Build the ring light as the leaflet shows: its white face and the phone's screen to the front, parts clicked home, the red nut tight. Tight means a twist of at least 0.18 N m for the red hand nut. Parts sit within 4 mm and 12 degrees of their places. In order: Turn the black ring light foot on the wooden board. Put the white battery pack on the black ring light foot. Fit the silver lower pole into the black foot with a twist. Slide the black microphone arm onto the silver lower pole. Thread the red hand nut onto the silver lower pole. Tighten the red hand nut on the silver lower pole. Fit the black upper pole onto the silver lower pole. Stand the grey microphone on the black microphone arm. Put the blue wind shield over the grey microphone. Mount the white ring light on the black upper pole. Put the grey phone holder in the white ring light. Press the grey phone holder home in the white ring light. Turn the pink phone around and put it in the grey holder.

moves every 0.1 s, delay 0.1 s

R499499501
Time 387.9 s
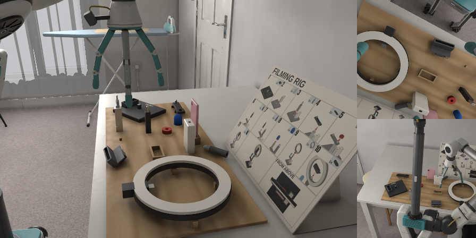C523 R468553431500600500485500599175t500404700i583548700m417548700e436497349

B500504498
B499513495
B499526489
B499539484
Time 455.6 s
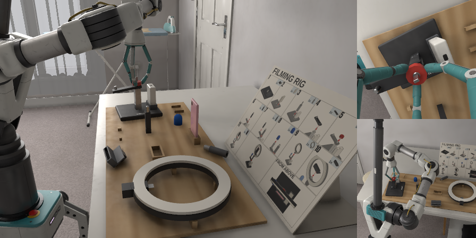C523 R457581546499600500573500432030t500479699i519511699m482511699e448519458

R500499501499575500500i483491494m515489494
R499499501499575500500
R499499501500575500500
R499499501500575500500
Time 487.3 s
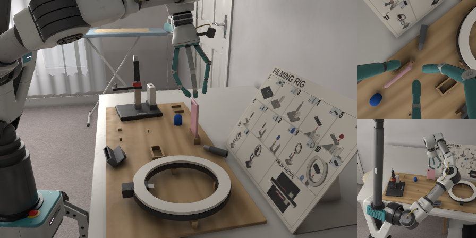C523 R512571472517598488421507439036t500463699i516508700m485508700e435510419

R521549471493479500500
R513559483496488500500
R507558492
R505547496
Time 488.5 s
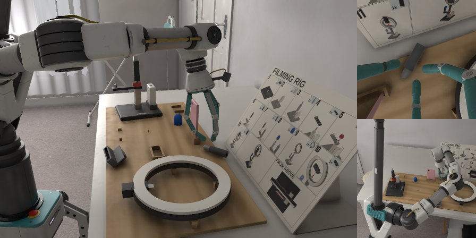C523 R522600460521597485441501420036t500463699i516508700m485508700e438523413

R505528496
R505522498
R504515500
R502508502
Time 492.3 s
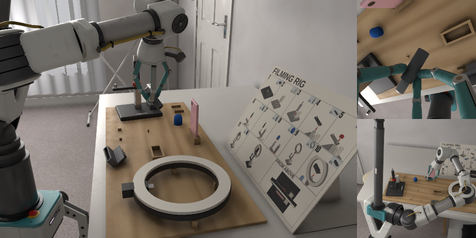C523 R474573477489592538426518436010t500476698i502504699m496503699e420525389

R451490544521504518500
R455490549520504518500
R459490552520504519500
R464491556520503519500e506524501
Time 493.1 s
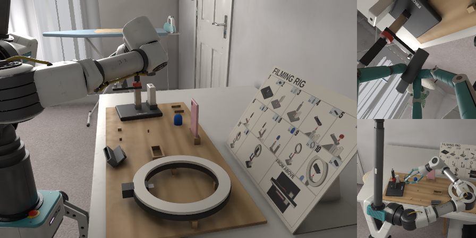C523 R445565513462555575415510449010t500476698i502504700m496503699e420540387

R472500562517502518500e519538518
R476506554515501516500e516538518
R482514540511500512500
R489515524507500507500
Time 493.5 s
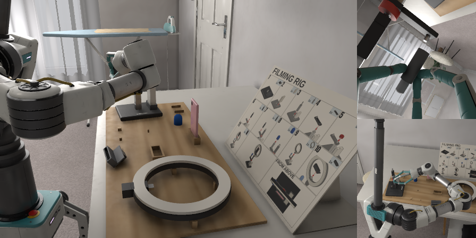C523 R437565533454532583413502451010t500476698i502504700m496504699e427551393

hold
R497504504502501501500
hold
hold
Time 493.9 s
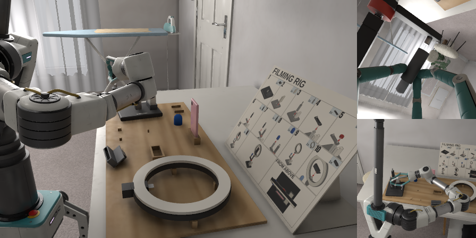C523 R435568537453526584413500452010t500476698i502504700m496504699e429558396

hold
R499503501501500498500
R500506501503500497500
R500507501
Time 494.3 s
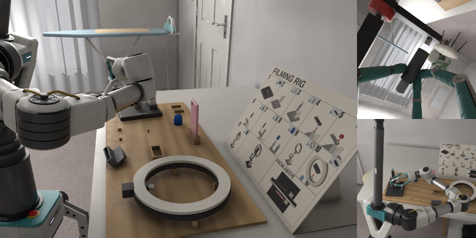C523 R435568537454525585412501452010t500476698i502504700m496504699e429558396

R500505501
R499504501
R499505501
R499506501
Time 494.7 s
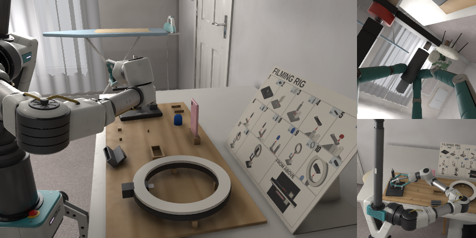C523 R435570537454524585412504452010t500476698i502504700m496504699e428561395

R499506501
hold
hold
R499500501
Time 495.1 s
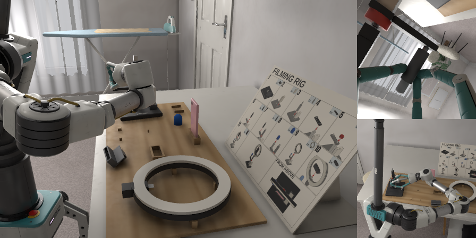C523 R435572537454524585412504452010t500476698i502504700m496504699e428562395

hold
hold
R499505501
R499511501
R499516501
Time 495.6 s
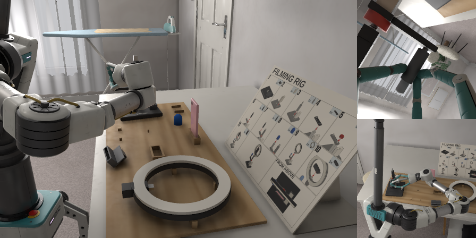C523 R435573537454524585412504452010t500476698i502504700m496504699e428562395

R499517501
R499518501
R499519501
R500516501
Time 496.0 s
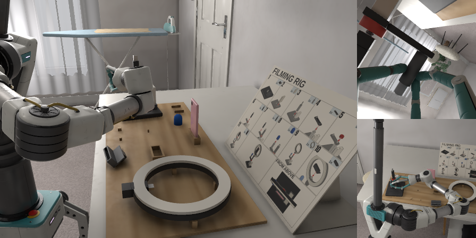C523 R435576537454523586413505452013t500476697i497504698m491503699e427564396

Ri461472470m550474468
Ri464472471
hold
R500511501
hold
R500508501
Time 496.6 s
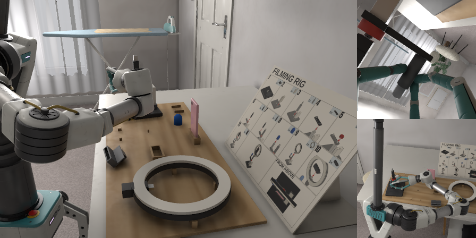C523 R435577537454523586413506452017t500476697i493504696m488502700e427566396

R500502501
R500498501
R500495500
R499495500
R499496500499500501500
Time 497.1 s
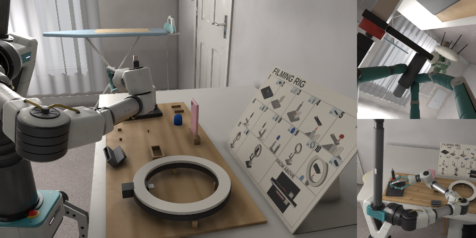C523 R435577537454524586413505452015t500476697i494504697m489503700e427565396

hold
hold
R499498501t500528490i471478479m540479477
R499499501500500500500t500510497i489492494m514493494
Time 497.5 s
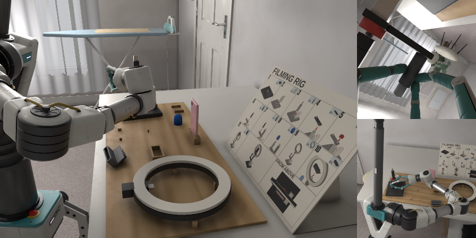C523 R435576537454524585413504452014t500476697i496505697m490503700e427564395

Rt500499500i499500500m499500500
Rt500499500i501500500m499500500
Rt500499500i501500500m499500500
R499500501t500498500i501500499m499500499
Rt500494500i506502500m495503499
R501500498t500487501i518506501m487508499
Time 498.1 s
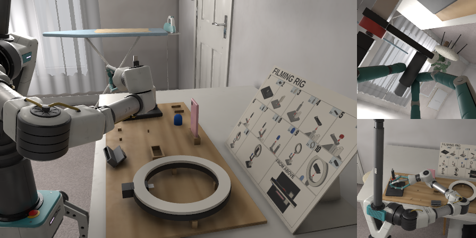C523 R435576537454524585413504452019t500473697i498507698m487505701e427564395

R504498492t500484502i529510502m483512499
R509495485499500499500t500490501i524509501m488509499e495492492
R520495479494500496500t500497501
R532496476488499492500t500502500i504501500m499501500
